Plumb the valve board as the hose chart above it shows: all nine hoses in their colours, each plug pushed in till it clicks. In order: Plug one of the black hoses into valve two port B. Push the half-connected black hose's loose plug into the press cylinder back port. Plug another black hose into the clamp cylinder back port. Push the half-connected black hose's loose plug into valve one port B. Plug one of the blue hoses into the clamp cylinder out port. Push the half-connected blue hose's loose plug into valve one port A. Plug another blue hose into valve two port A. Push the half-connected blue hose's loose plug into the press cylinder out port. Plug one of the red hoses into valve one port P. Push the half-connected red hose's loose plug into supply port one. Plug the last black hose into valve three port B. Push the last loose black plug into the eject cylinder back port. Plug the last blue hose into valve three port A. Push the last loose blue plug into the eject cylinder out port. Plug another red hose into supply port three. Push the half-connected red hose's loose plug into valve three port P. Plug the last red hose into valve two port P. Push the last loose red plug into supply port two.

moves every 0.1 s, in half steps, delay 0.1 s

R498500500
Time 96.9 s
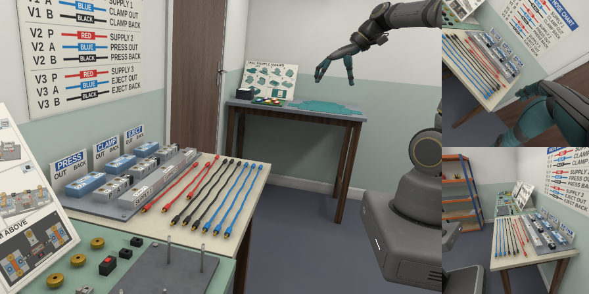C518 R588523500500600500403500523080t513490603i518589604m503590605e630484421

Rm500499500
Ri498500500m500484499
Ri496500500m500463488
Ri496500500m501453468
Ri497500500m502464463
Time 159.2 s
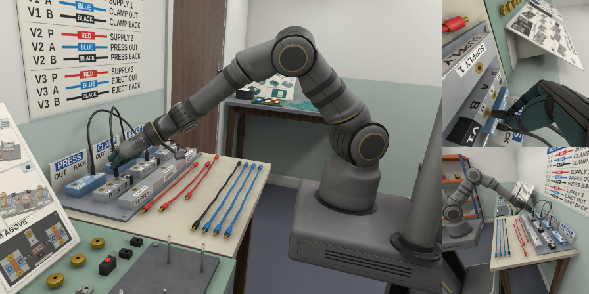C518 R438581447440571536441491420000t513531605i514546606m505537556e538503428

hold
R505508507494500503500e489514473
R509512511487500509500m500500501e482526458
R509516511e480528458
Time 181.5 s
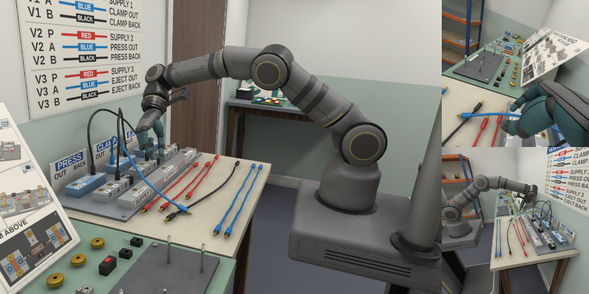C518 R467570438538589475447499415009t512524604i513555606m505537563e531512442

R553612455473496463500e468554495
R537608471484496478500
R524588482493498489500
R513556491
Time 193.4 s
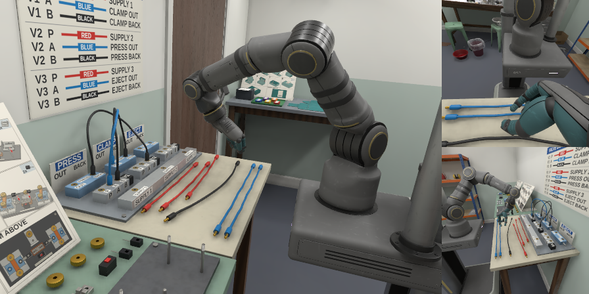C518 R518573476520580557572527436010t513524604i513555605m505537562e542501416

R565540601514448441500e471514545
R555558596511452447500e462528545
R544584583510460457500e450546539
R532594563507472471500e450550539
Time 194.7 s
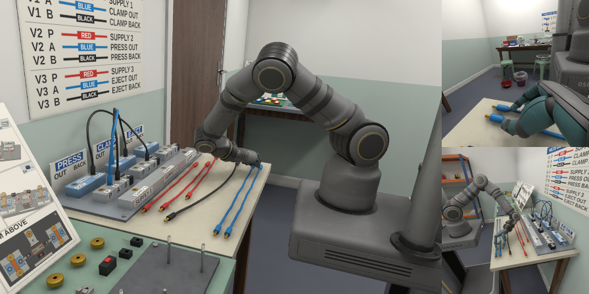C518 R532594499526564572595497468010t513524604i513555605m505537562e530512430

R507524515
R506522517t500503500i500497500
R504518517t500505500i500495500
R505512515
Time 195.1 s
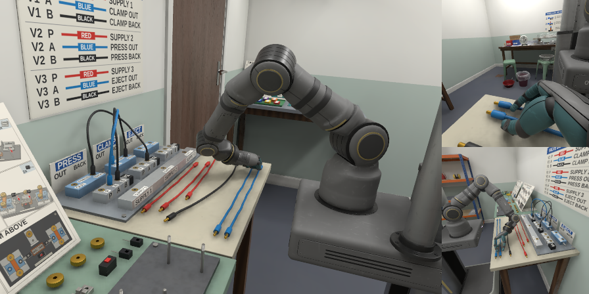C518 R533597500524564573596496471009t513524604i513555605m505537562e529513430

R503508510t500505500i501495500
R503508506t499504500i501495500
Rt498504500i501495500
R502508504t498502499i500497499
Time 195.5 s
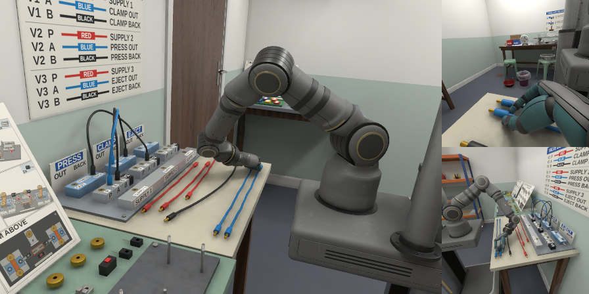C518 R533598502524564573596496471001t515529605i514549606m505537562e529514431

Rt498507497i501493497m500500499
R500506504m500500498
R500500504t498509498i501492498m500500497
R498486504t498508498
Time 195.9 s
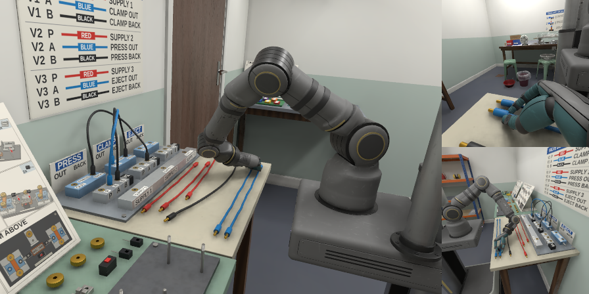C518 R534598502524564573596496471000t516530604i514548605m505537561e528514431

R498454500500504504500
R497418494499508510500m500500499
R488392477496522524500m500500499
R478386462493536535500i501492497m500500498e576418501
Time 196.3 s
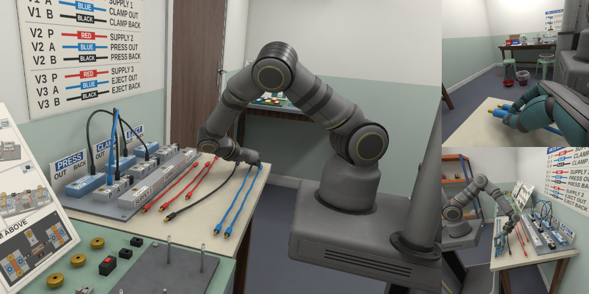C518 R533593502524565572595498470000t514531604i514548606m505537559e531510431

R467400449490546545500e572432505
R457420442487552551500
R445442440487554553500
R437456442487554553500
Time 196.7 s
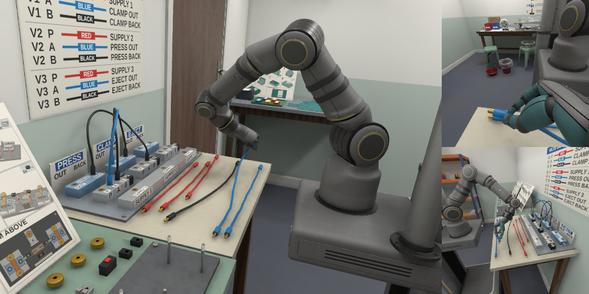C518 R529577494523573564585517450000t514531604i514547606m505537557e543498432

R427468445487554553500
R421476446487554555500m500500501
R414482450489556555500
R408484451487556555500
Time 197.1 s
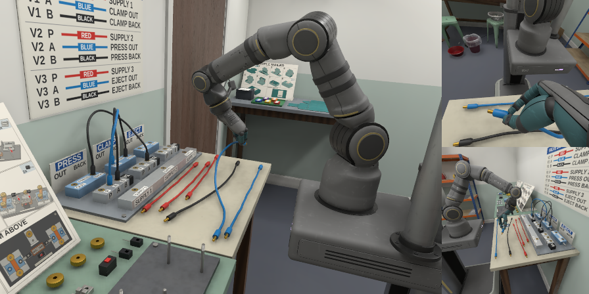C518 R518571485517583553559535427000t514531604i514547606m505537557e549494434

R404490457487556555500
R399492460487554555500
R397496466488554557500
R394498472488554557500
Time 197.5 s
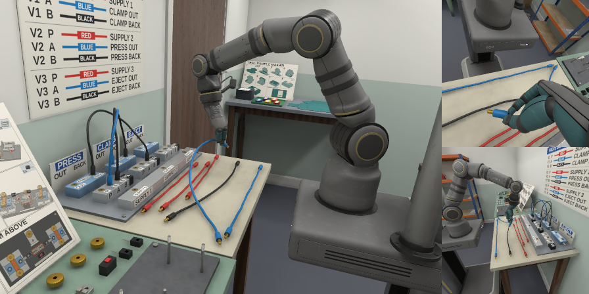C518 R502569477506590544522542412000t514531604i514547606m505537558e551493435

R392500477486556557500e502498498
R391500483486556557500
R391502489486556557500
R394502496488554557500
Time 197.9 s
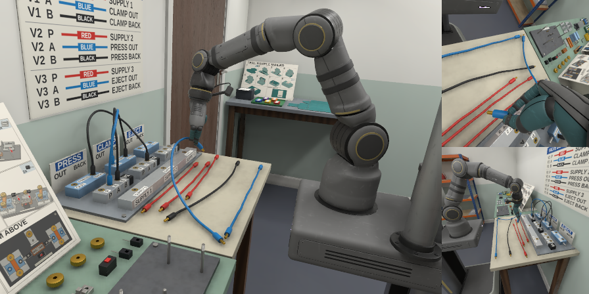C518 R485569473490592539482537409000t514531604i514547605m505537558e551492435

R395504502488554557500
R399506506488554557500
R403508511488556557500
R408510517488556557500
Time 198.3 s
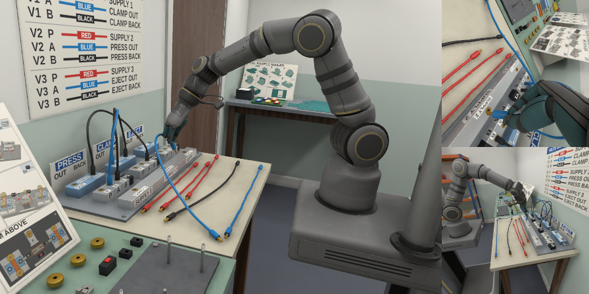C518 R467569472473588538447520417000t514531604i514547605m505537558e551493436

R415514524489556555500e481512510
R427520529489554553500e473518509
R449532525492540537500e471520507
R472540517496526522500
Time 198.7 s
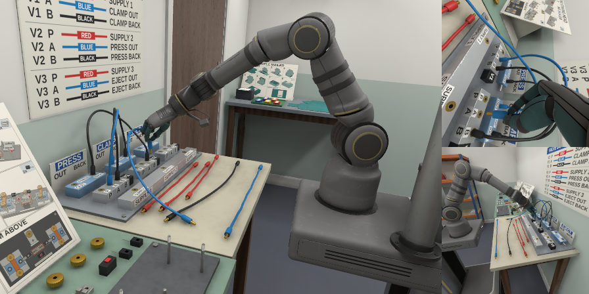C518 R452570475459580543423494437000t514531604i514547605m505537558e548494437

R489532509
R498520504
R500508502
Rm500500499
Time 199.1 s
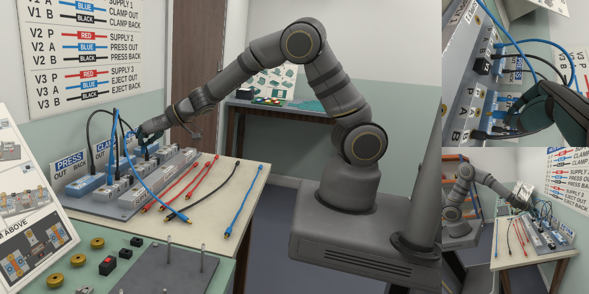C518 R449575477457577546417486446000t514531604i514547605m505537558e545497438

Rm500500498
hold
R500506500
R500518500
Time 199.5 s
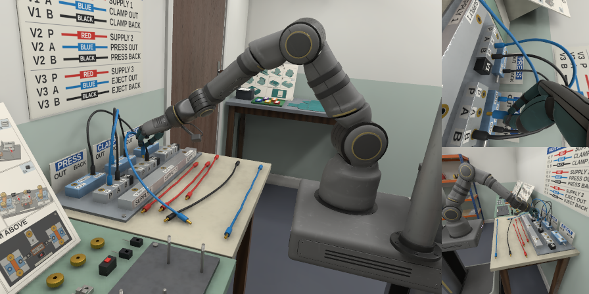C518 R449576477456577546417486446000t514531604i514547605m505537557e545497438

R498526500
R496524502
R494516503
R491510505
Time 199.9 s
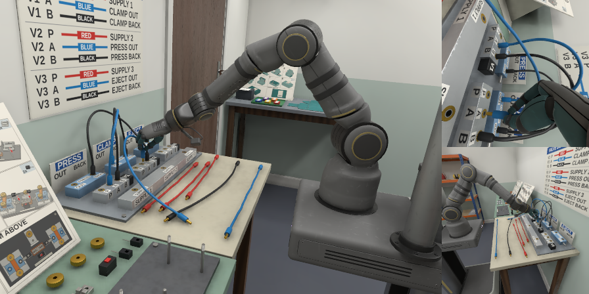C518 R449579477456577546417486446000t514531604i514547605m505537556e543498438

R491508505
R491510505
R494508503
R498506502
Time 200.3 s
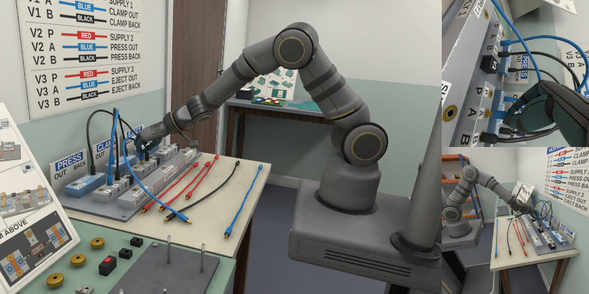C518 R447581478457577546417486446000t514531604i514547605m505537556e541500438

R500506500
hold
hold
hold
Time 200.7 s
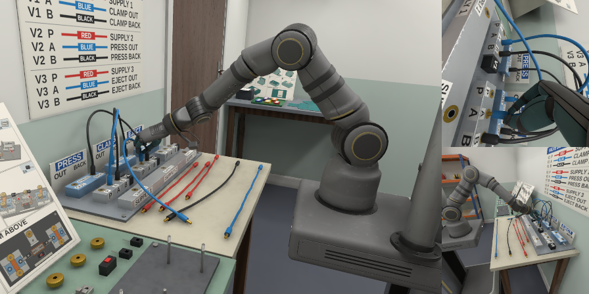C518 R447581478456577546417486446000t514531604i514547605m505537556e541500438

hold
R502508502
R504512502m500500501e493506493
R506516503e489508489
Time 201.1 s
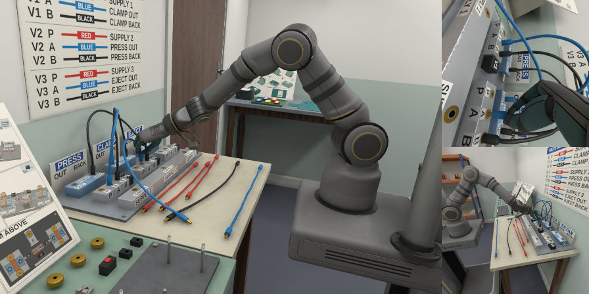C518 R447582478456577546417486446000t513531604i514547605m505537556e541501438

R506520503e487510487
R504520502m500500501e487512487
R504522502e485514487
R504524502e485516487
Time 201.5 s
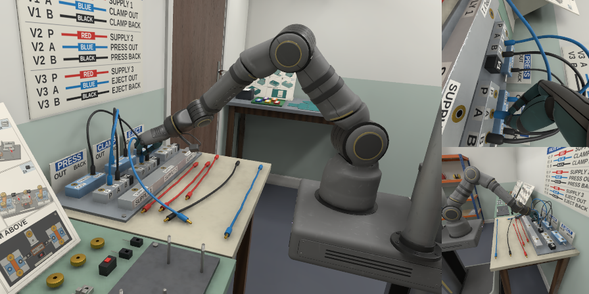C518 R448583478456577546417485446000t512532604i513548606m505537557e539501436

R504526504e485516489
R502524504e487514493
Re488510495
hold
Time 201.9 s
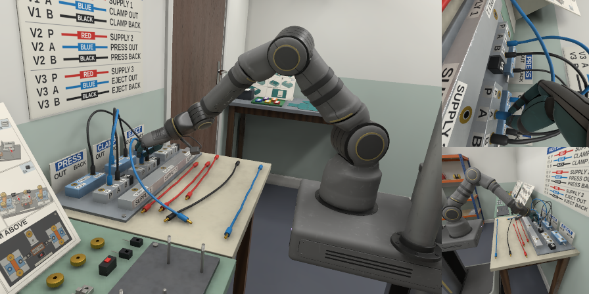C518 R448585477456577546417485446000t509532604i513549606m505537558e538503434

hold
hold
hold
hold
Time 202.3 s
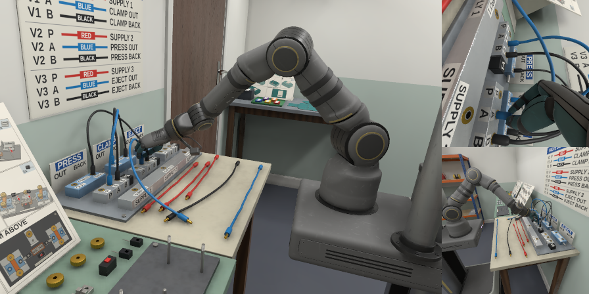C518 R448585477455577546417485446000t509532604i513549606m505537558e537503434

hold
hold
hold
hold
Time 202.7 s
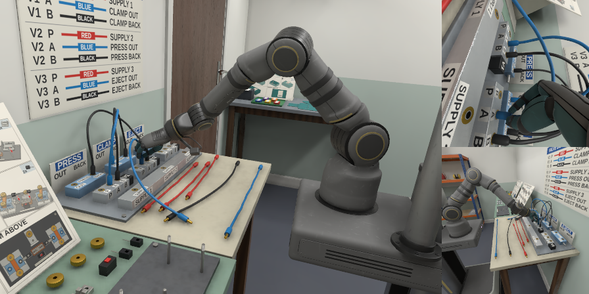C518 R448585477455577546417485446000t509532604i513549606m505537558e537503434

hold
hold
R501508506
R502502504e499502494
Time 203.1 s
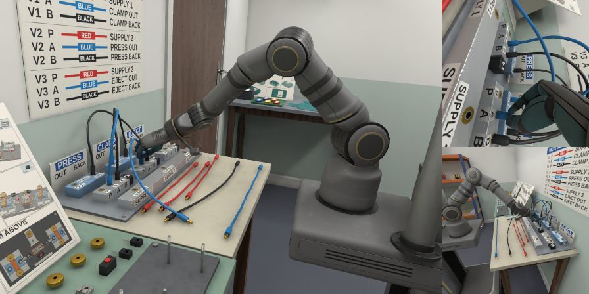C518 R448585477455577546417485446000t509533604i513549606m505537558e537503434

R501496506e499502490
R502494504e499502488
R502494504e499500492
hold
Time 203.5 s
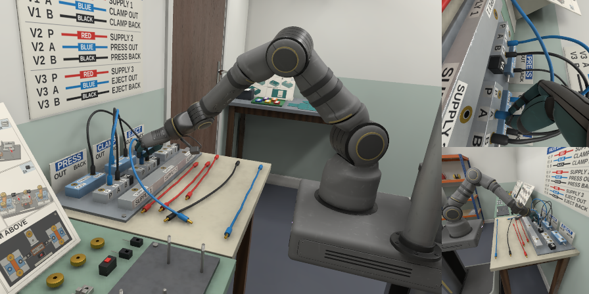C518 R448585477456577546417486446000t511532604i514549606m505537558e537503433

R502496504t502502499i500495498m500500501
R506490501t501496500i499502499m500499503
R523468494496498496500t501492501i499506500m500499503
R540440482493496491500t500491501i499507500m500499503
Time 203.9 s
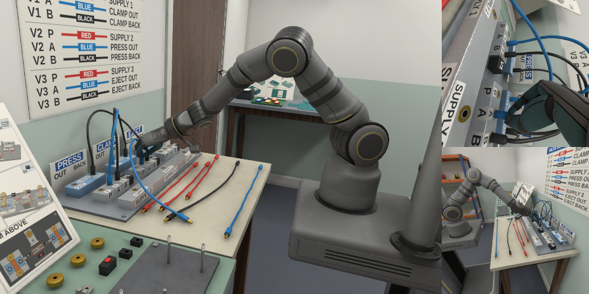C518 R448584477456577546417486446000t512532604i513549605m505537559e537503432

R550420457482488478500m500500502
R553416433471482465500t500497500
R546430418464478454500i500501500
R539448411461476448500
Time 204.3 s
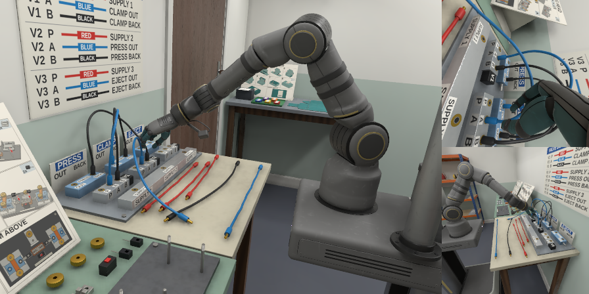C518 R455574471461584537419488442009t512524605i512555605m505536562e547495433

R531468409459476442500e485512485
R527480408457476442500e465526487
R525488408458474440500
R523494408455474441500
